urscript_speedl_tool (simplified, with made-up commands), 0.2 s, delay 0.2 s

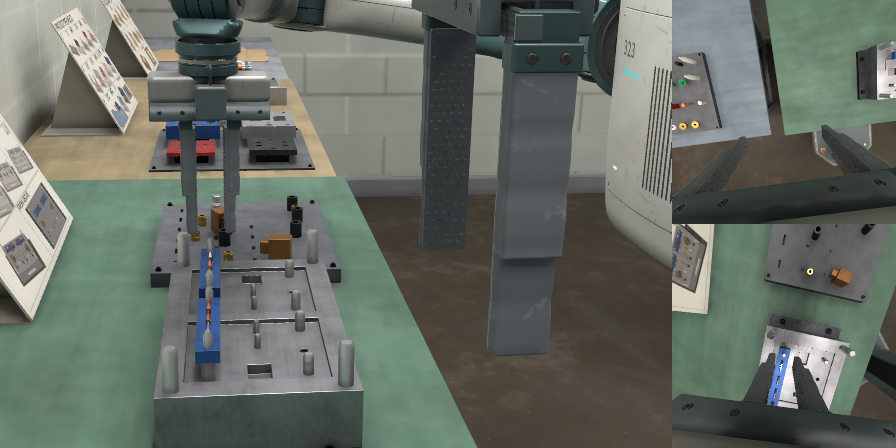R -136 320 1050, -1 100 0, 98 1 18, 30. L 70 158 444, 0 100 0, -12 0 99, 128. Base. Camera 435, 0 29 96, 100 -1 0

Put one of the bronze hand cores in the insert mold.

right: speedl(in_tool([0.225, 0.038, 0.001, 0.02, -0.01, -0.28]), a=5)
right: rq_move(195)
left: speedl(in_tool([0.000, 0.000, 0.000, 0.00, 0.00, 0.00]), a=5)
left: rq_move(0)
set_base([0.000, 0.000, 0.00])
